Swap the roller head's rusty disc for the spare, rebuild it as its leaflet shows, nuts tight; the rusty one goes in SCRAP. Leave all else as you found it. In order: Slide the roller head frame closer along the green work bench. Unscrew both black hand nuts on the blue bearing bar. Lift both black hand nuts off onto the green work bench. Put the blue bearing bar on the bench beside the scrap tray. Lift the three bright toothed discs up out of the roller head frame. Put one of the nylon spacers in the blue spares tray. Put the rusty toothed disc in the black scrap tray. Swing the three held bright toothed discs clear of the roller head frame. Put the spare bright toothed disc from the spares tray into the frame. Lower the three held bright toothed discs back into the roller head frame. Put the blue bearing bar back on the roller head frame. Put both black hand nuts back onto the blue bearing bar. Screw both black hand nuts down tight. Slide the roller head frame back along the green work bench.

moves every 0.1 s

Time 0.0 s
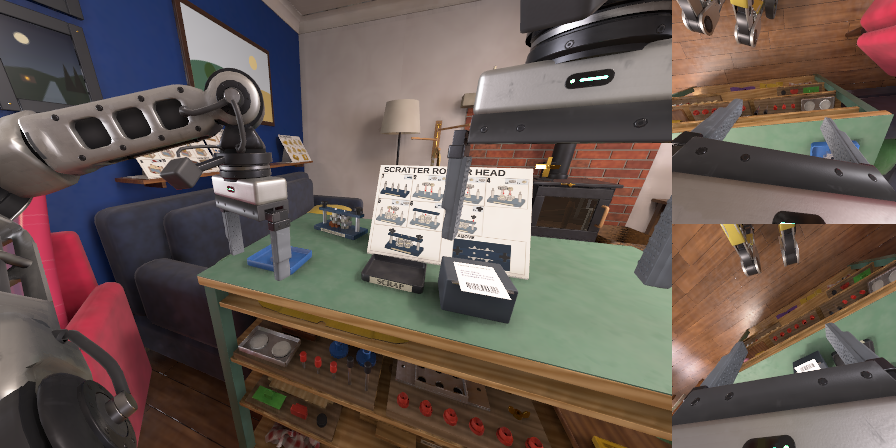C519 R537521291500600500422500563110e579499243 L467543327500600500422500563110e402509305 E539519

hold
R500498500 L500498500
R500493500e500493500 L500493500e500493500
R500485500e500485500 L500485500e500485500
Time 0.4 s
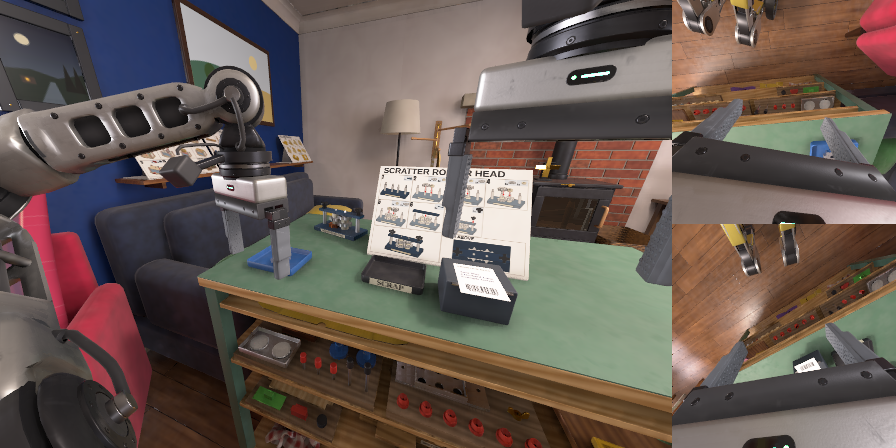C519 R537520291500600500422500563110e579500243 L467542327500600500422500563110e402510305 E539519

R500479500e500480500 L500479500e500479500
R500475500e498477500 L500475500e501476499
R500475500e498477500 L500475500e501477499
R500479500e499479500 L500479500e500479500
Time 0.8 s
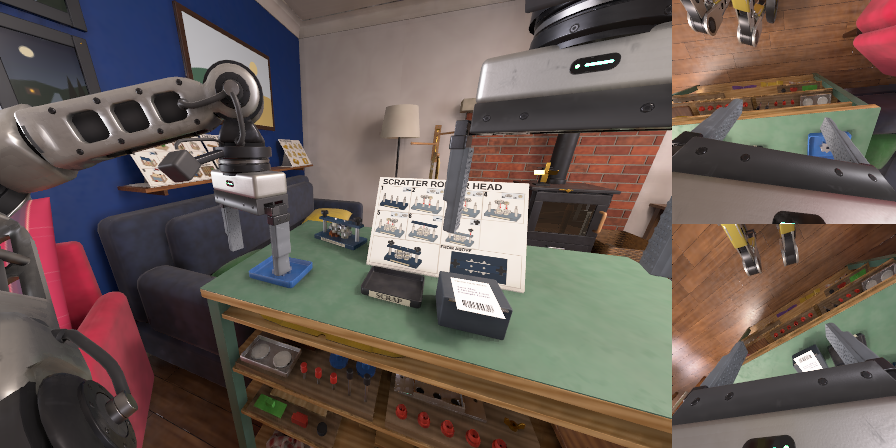C519 R537519291500600500422500563110e578499243 L467541327500600500422500563110e402509304 E539519

R500481500e500480500 L500481500e500480500
R500481500e501481500 L500481500e500481500
R500480500e500480500 L500480500e500480500
R500479500e500480500 L500479500e500480500
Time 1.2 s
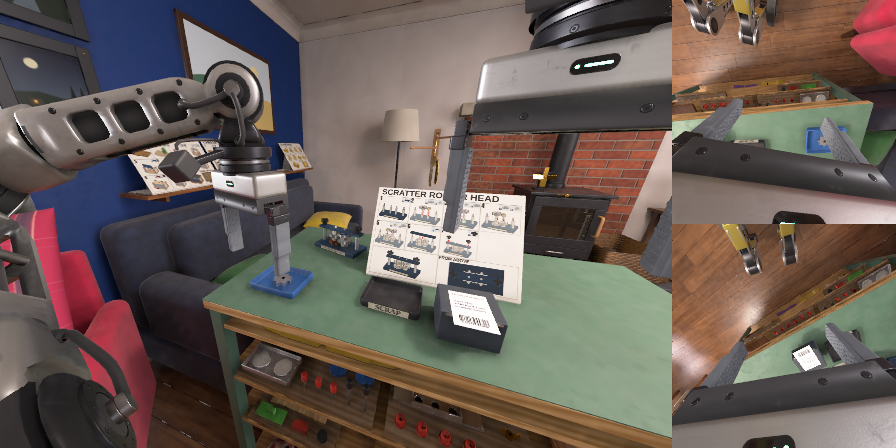C519 R537519291500600500422500563110e578499243 L467541327500600500422500563110e402509304 E539519

R500480500e500480500 L500480500e500480500
R500482500e501481500 L500482500e500481500
R500483500e501481500 L500483500e500482501
R500486500e503483500 L500486500e499484502
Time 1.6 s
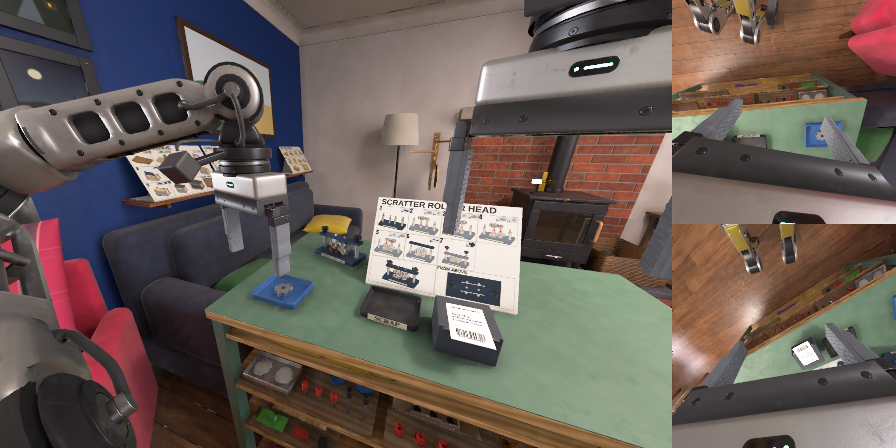C519 R537520291500600500422500563110e578499243 L467541327500600500422500563110e402509304 E539519

R500492500e503489500 L500492500e499490501
hold
hold
hold
hold
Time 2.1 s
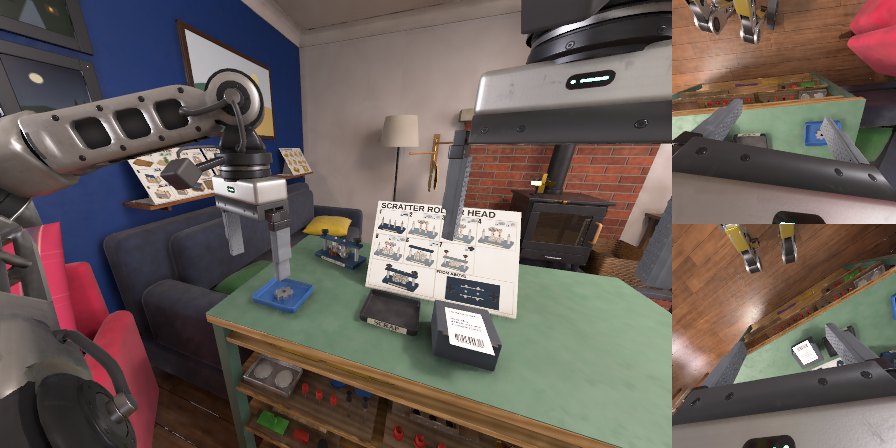C519 R537521291500600500422500563110e579499243 L467543327500600500422500563110e402509305 E539519

hold
B500500502
B500500507
B500500513
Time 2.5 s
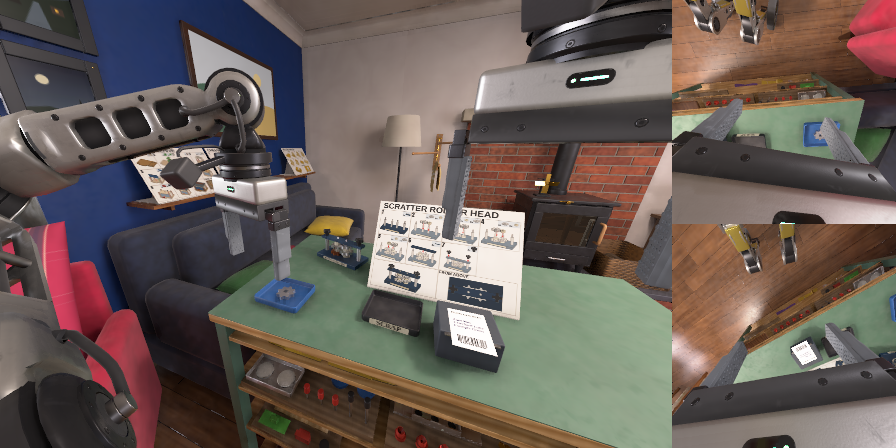C519 R537521291500600500422500563110e579499242 L467543327500600500422500563110e403509305 E539519

B500500520
B500500527
R499500500 L499500500 B500500533
B500500539
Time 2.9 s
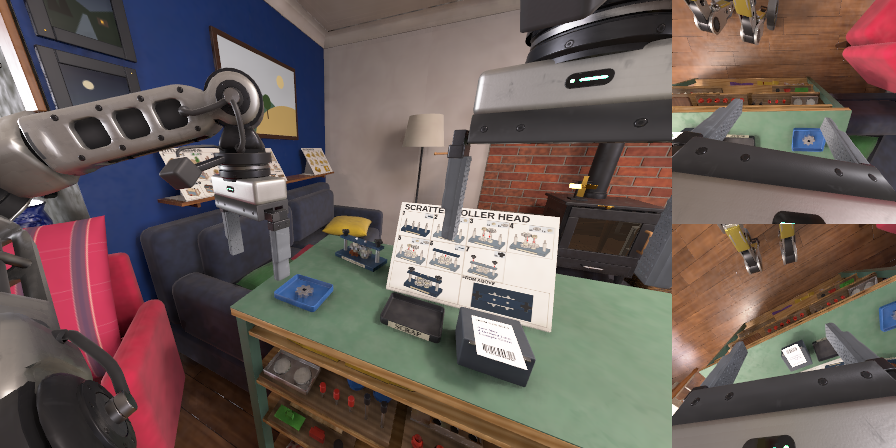C519 R537521291500600500422500563110e579499242 L467543327500600500422500563110e403509306 E539519

B500500545
B500500551
B500500556
B500500561
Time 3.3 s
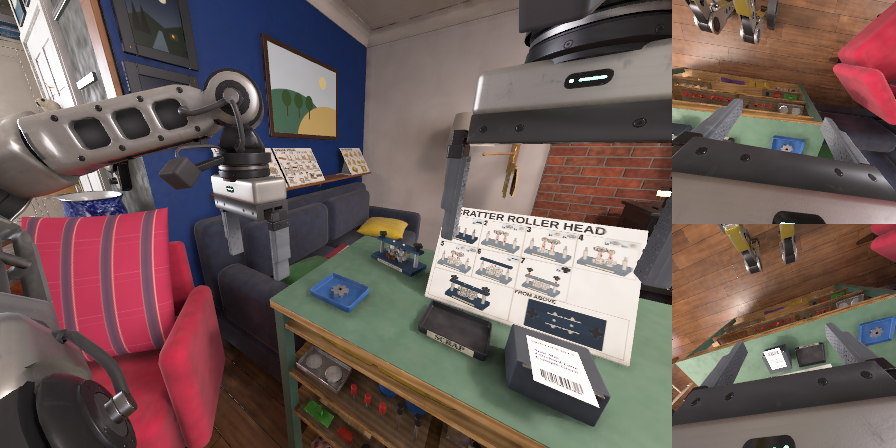C519 R536521291500600500422500563110e579499241 L467543327500600500422500563110e404509307 E539519

B500500565
R500500501 B500500569
B500500573
R499500500 L499500500 B500500576
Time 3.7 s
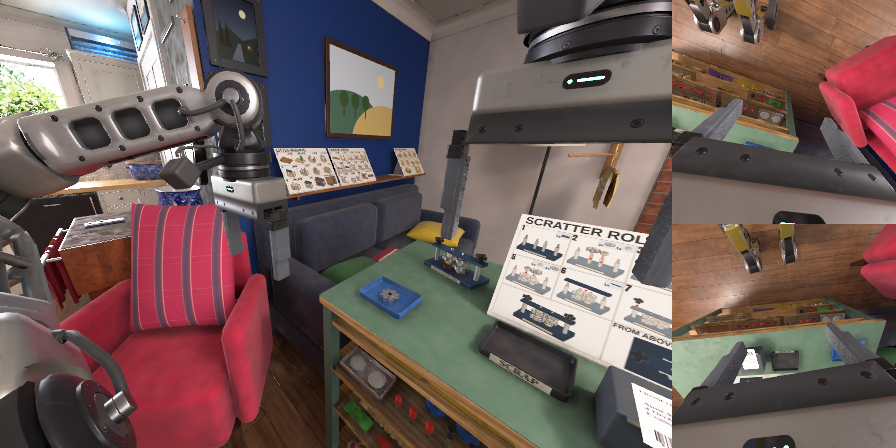C519 R537521292500600500422500563110e579499240 L467543327500600500422500563110e404510307 E539519

B500500579
B500500581
B500500582
B500500582
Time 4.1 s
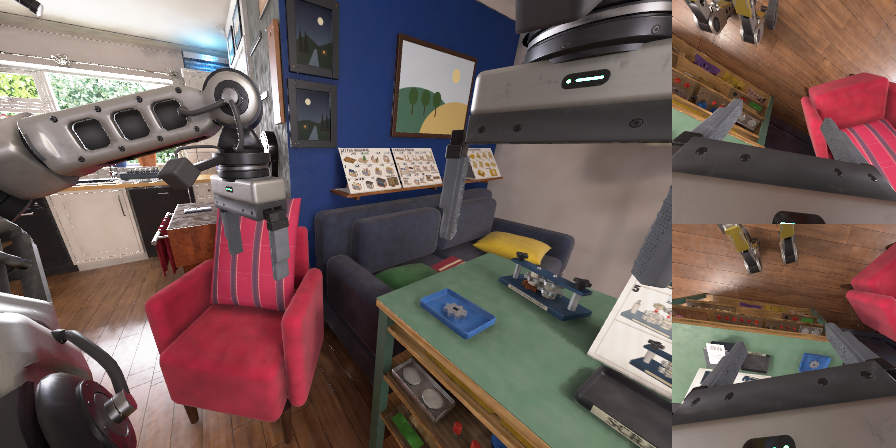C519 R536521291500600500422500563110e579499240 L467543327500600500422500563110e405510308 E539519

B500500583
B500500583
B500500583
B500500581
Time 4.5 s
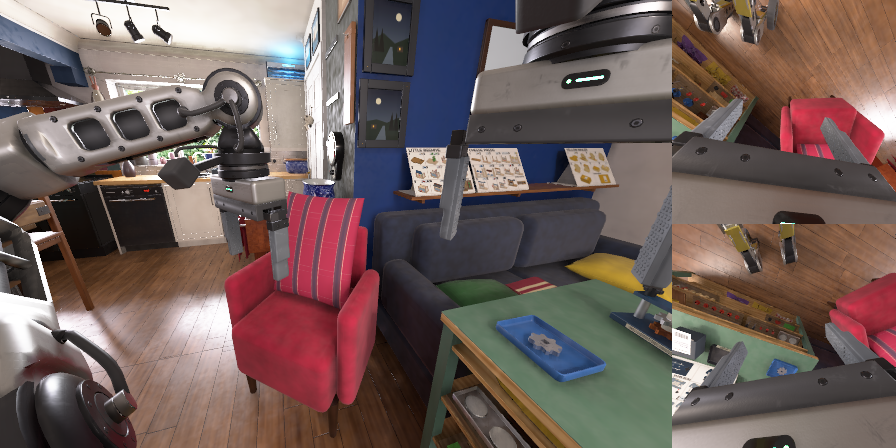C519 R536521291500600500422500563110e579499240 L467543327500600500422500563110e405510308 E539519

B500500579
B500500577
B500500575
B500500571
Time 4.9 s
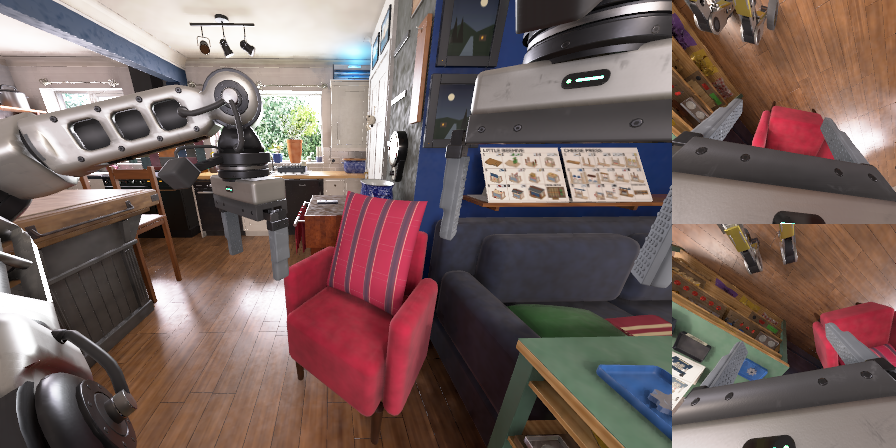C519 R536521291500600500422500563110e579499241 L467543327500600500422500563110e404510307 E539519

B500500567
B500500563
B500500558
B500500553
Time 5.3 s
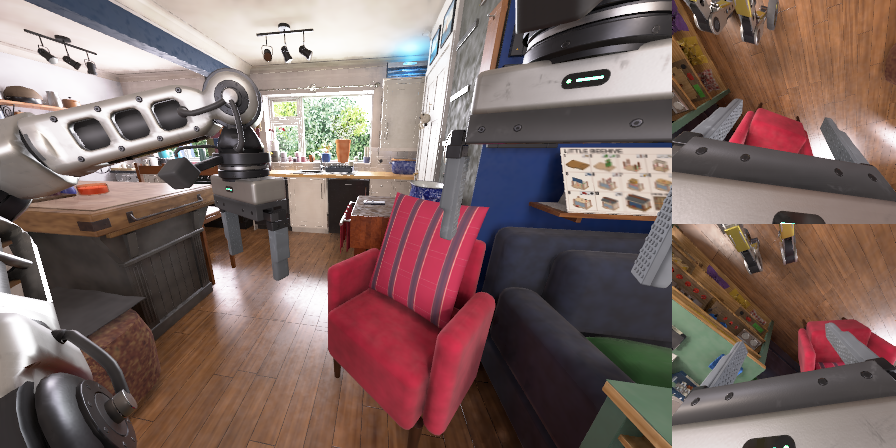C519 R536521291500600500422500563110e579499241 L467543327500600500422500563110e404510307 E539519

R501500500 B500500548
L501500500 B500500542
B500500536
B500500530
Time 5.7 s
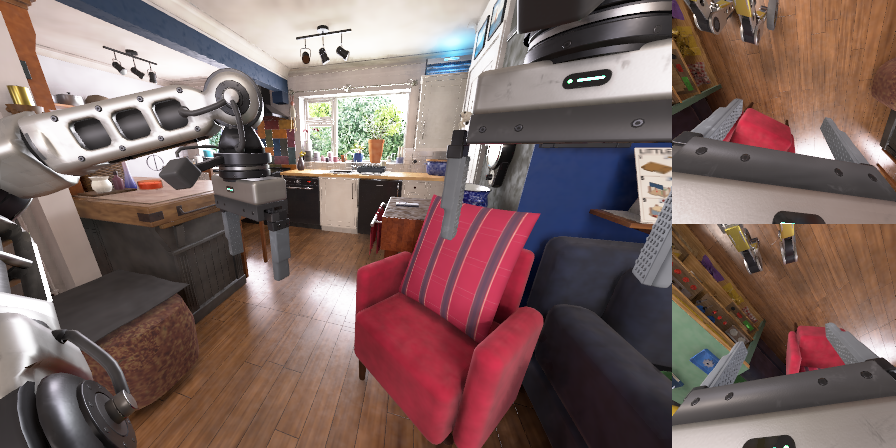C519 R537521292500600500422500563110e579499242 L467543327500600500422500563110e403510306 E539519

B500500524
B500500517
R501500499 L501500500 B500500510
hold
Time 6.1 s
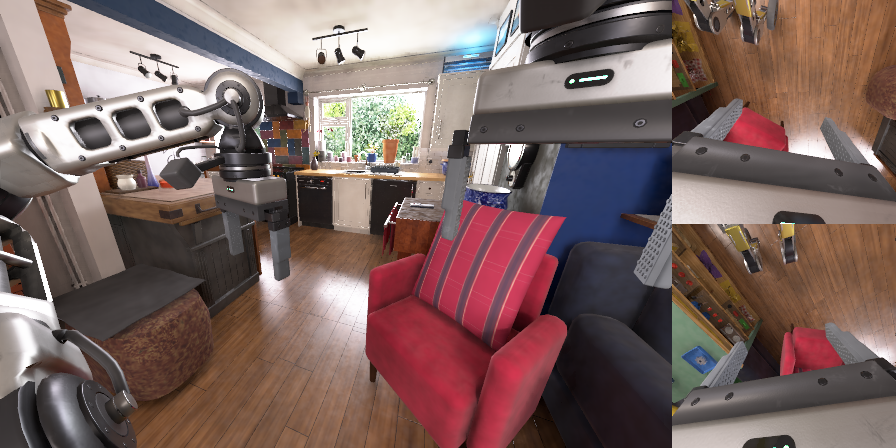C519 R537521291500600500422500563110e579499243 L467543327500600500422500563110e402509305 E539519

hold
hold
hold
B501500500
B507500500
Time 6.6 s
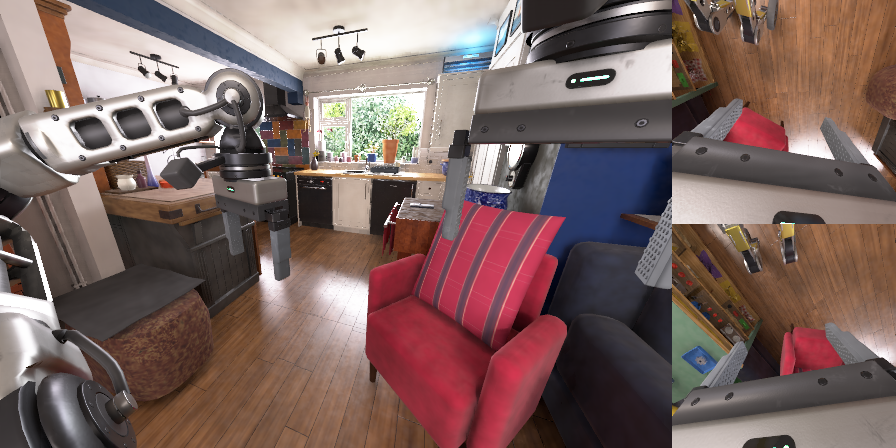C519 R537521291500600500422500563110e579499243 L467543327500600500422500563110e402509305 E539519

B517500501
B528500501
B539500501
B548500501
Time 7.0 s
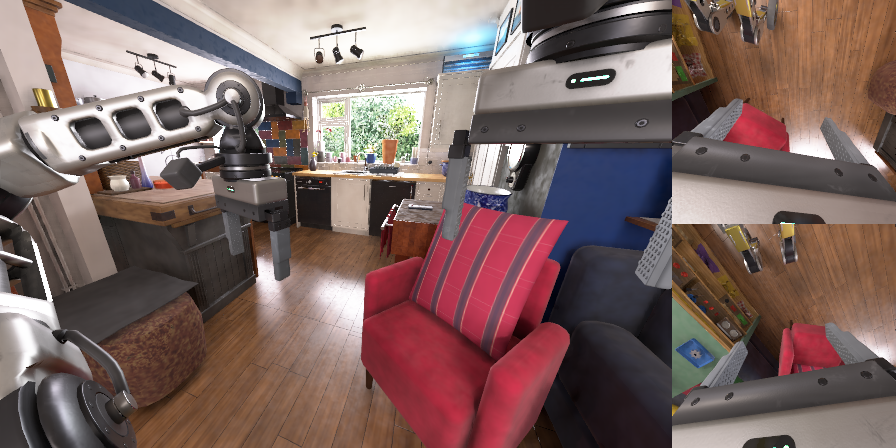C519 R537521291500600500422500563110e577499241 L467543327500600500423500563110e401509303 E539519

B555500501
B560500501
B564500501
B565500502
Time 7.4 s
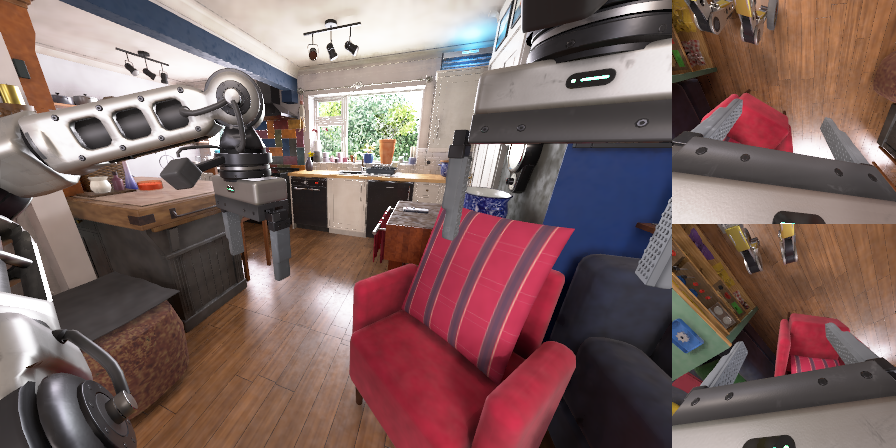C519 R537521291500600500422500563110e577499240 L467543327500600500422500563110e400509302 E539519

B564500502
B561500501
B556500501
B550500501
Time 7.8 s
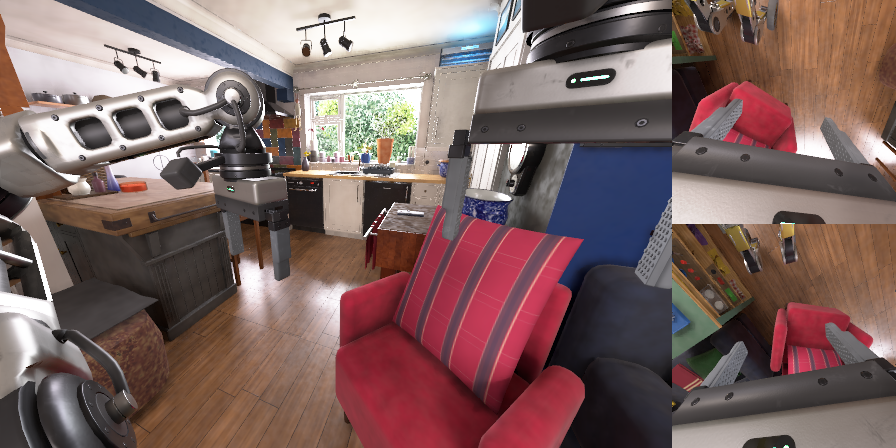C519 R537521291500600500422500563110e577499240 L467543327500600500422500563110e400509302 E539519

B542500501
B532500501
B521500501
B510500500
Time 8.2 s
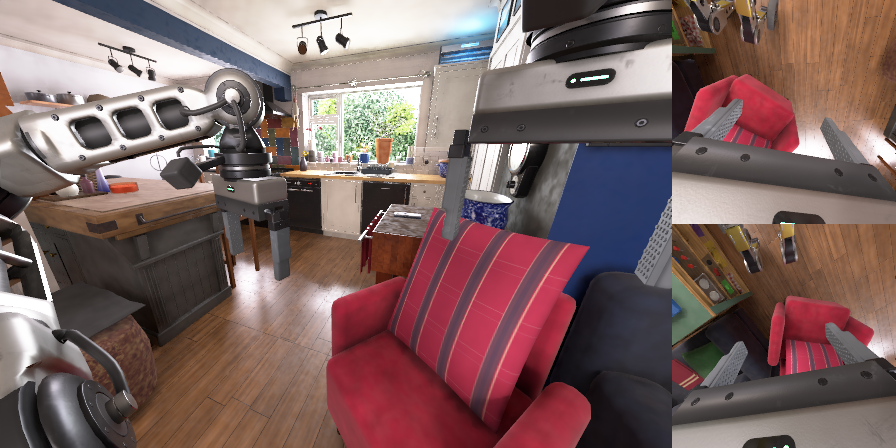C519 R537521291500600500422500563110e578499242 L467543327500600500422500563110e402509304 E539519

B502500498
B500500492
B502500484
B504500477
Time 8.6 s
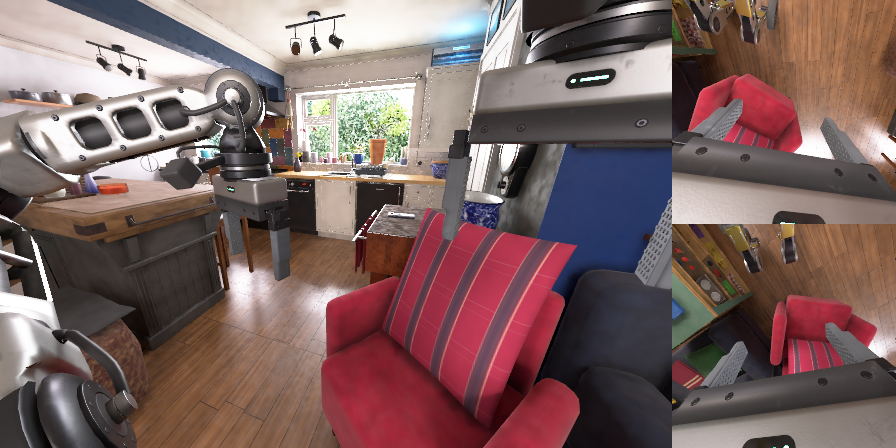C519 R537521291500600500422500563110e579499243 L467543327500600500422500563110e401509304 E539519

B505500470
L501500500 B506500463
B507500457
R501500500 B508500451
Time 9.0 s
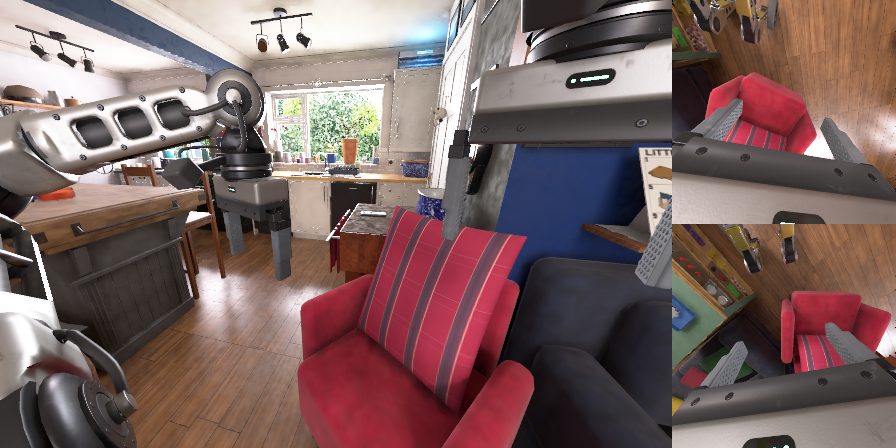C519 R537521291500600500422500563110e578499244 L468543327500600500423500563110e400509303 E539519

B509500445
B509499440
R501500500 B510499435
B510499430
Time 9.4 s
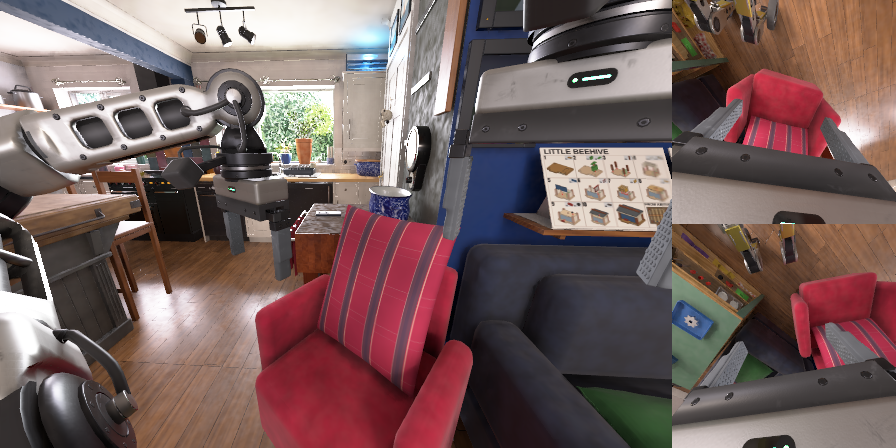C519 R537521291500600500422500563110e578499245 L468543327500600500422500563110e400509302 E539519

L501500500 B511500426
B511499424
B512499421
B512499419
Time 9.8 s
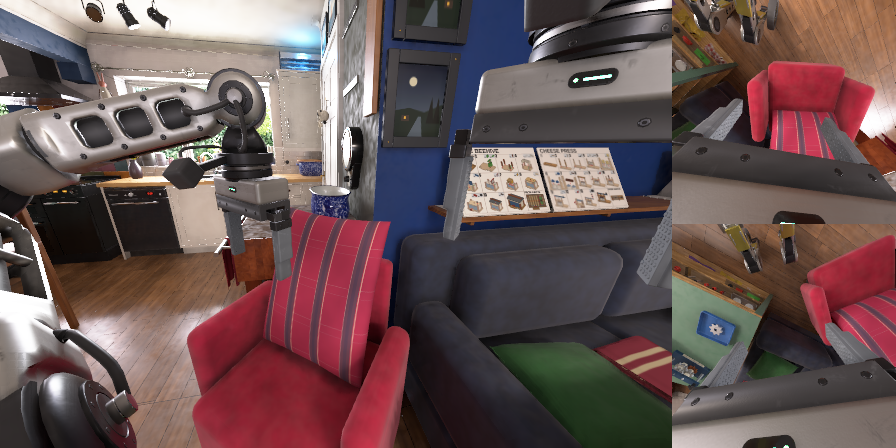C519 R537521291500600500422500563110e578499245 L468543327500600500422500563110e399509301 E539519

B513499418
R500500499 B513499418
B512499418
B512499418
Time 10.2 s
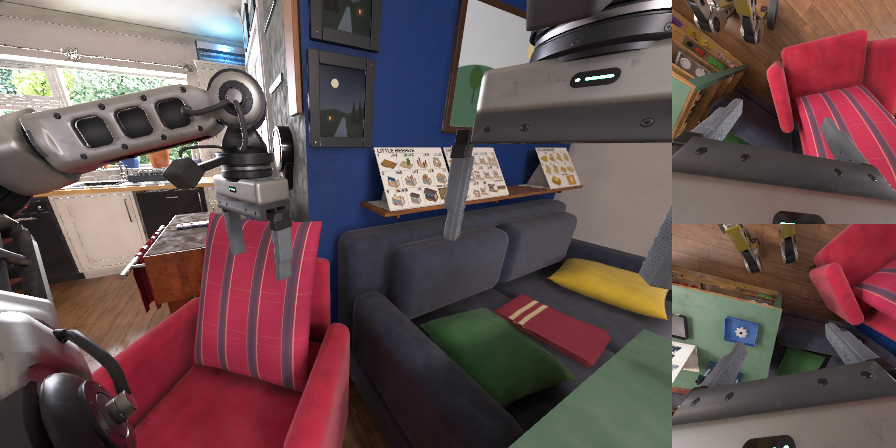C519 R537521291500600500422500563110e578499245 L468543327500600500422500563110e399509301 E539519

B512499419
B512499421
B511499424
R500500500 B511500428
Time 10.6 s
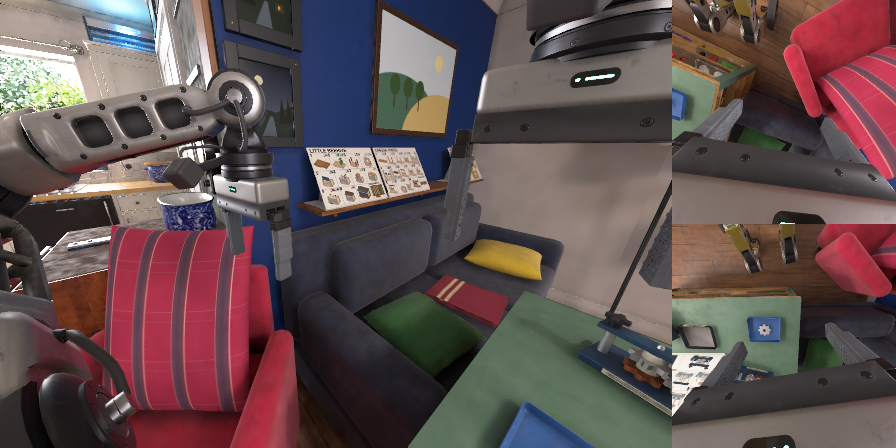C519 R537521291500600500422500563110e578499245 L468543327500600500422500563110e400509302 E539519

B510500432
B510499436
B509499441
B508500446
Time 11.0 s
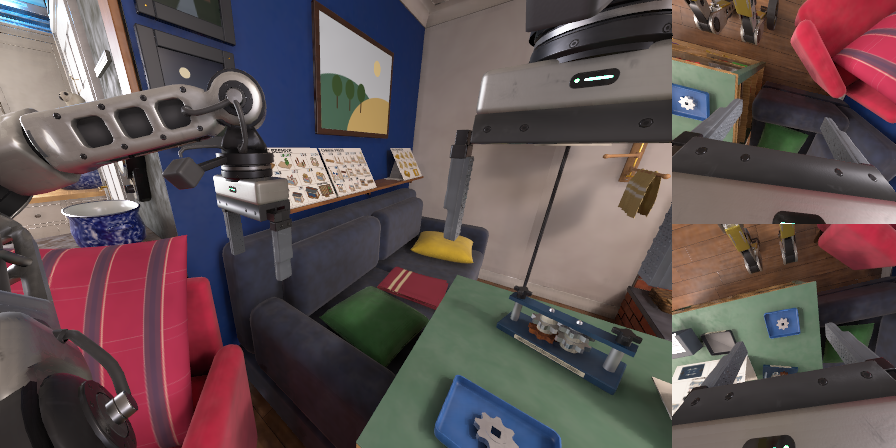C519 R537521291500600500422500563110e578499244 L468543327500600500422500563110e400509303 E539519

R499500500 L499500500 B507500452
B506500458
B505500465
B505500472
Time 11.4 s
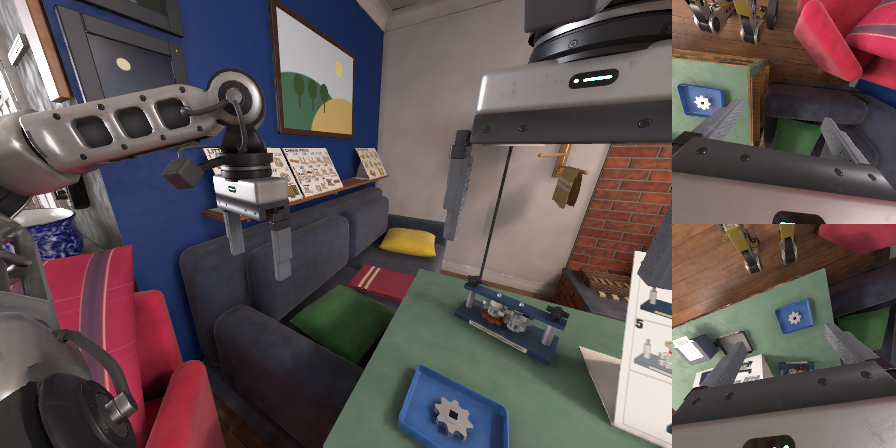C519 R537521291500600500422500563110e579499243 L468543327500600500422500563110e401509304 E539519

L499500500 B504500479
R499500501 B502500486
L499500500 B501500493
hold
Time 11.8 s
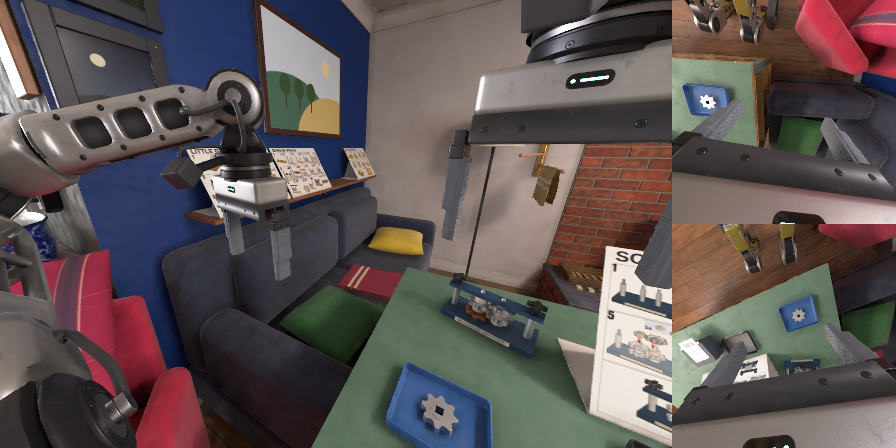C519 R537521291500600500422500563110e579499243 L467543327500600500422500563110e402509305 E539519

hold
L500500500
hold
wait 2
E488505
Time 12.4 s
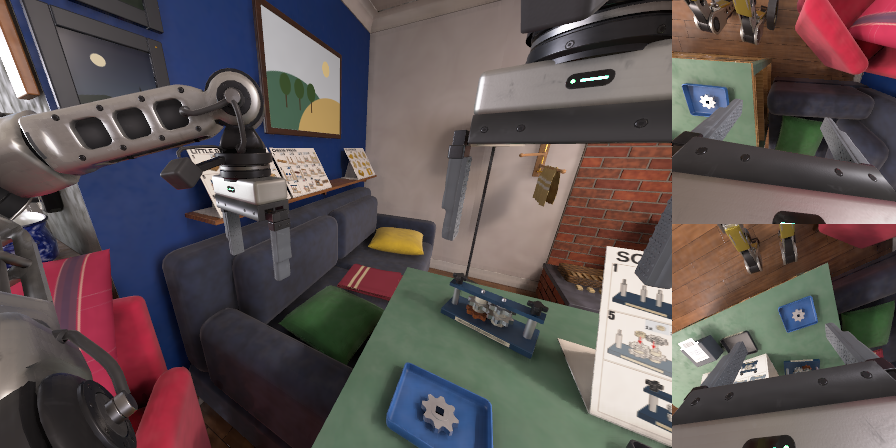C519 R537521291500600500422500563110e579499243 L467543327500600500422500563110e402509305 E539519

E462517
E429531
E400544
E386550
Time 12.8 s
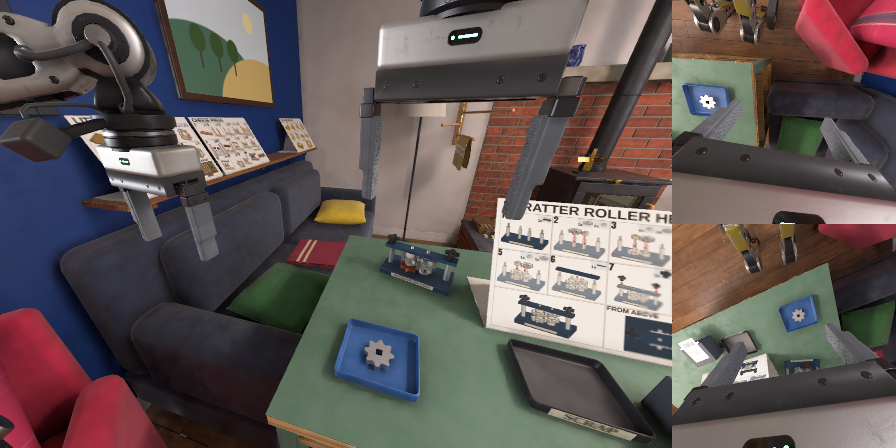C527 R515518301500600500407500536110e570496268 L438539313500600500407500536110e383506272 E521527

E389549
E410540
E444525
hold
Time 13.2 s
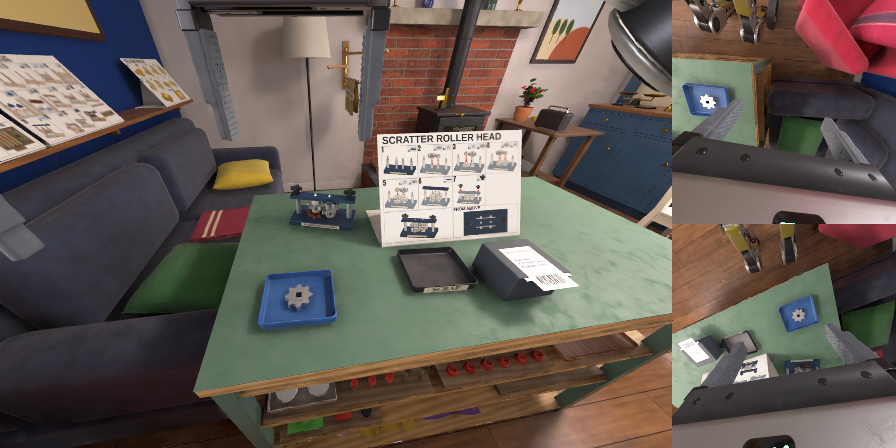C536 R487514303500600500400500500110e551492292 L411536287500600500400500500110e374502229 E500536

hold
hold
hold
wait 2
R501502505501505500492 L499505502503497498483
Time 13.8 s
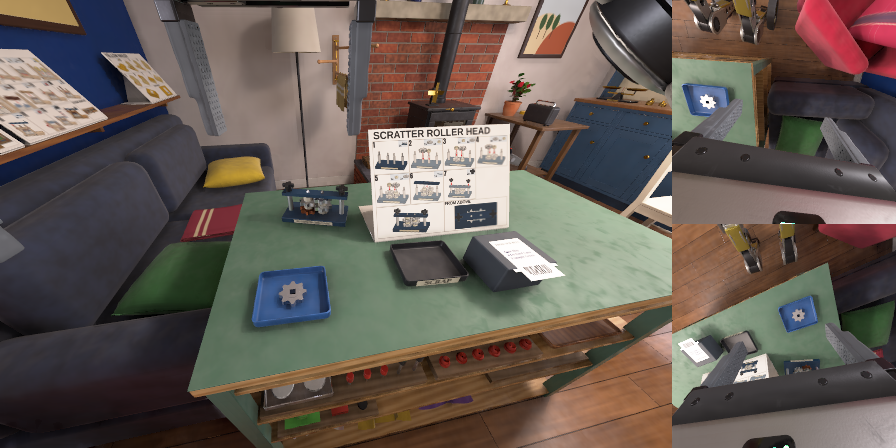C537 R486514303500600500400500498110e549492293 L410536286500600500400500498110e374502226 E499536

R502503510502509500500e505494496 L499511504505494496500
R502504511503510500500e506491494 L499514505506493495500
R502504511503511500500e506492494 L499513505506492494500
R502504511503511500500e505493494 L499513505506492494500
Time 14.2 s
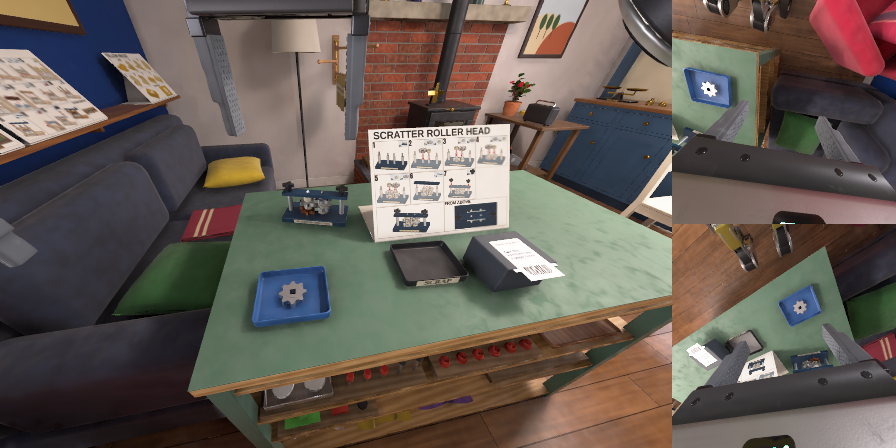C537 R487516307500600504401500513102e551489291 L409541288507599509401508488093e370514226 E499536

R502504511503511500500e504493494 L500513505506493495500
R503504511503511500500e504493494 L501512505506494496500e494558525
R503504512503511501500e503493495 L500512506506493495500e499557525
R503504513503512501492e502494495 L499515506506491494486e503546510
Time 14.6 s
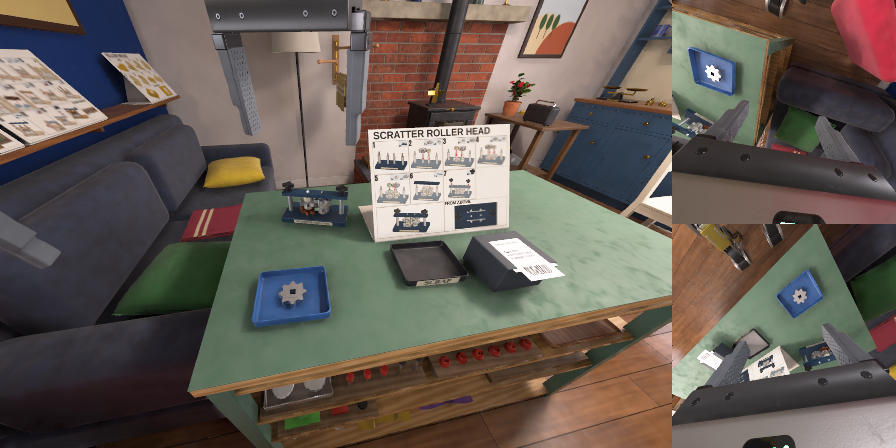C537 R488517312501600508405498530102e553486289 L410546290513597520404517479093e367538235 E499536

R505508522506521502500e503496497 L498524512509485488500e508555498
R507512534509532503500e503499499 L498535520512478481500e516569486
R508515542511540505493e502501501 L497538530511473478495e516554475
R509516547512544508500e501502502 L497533542505470478500e507520479
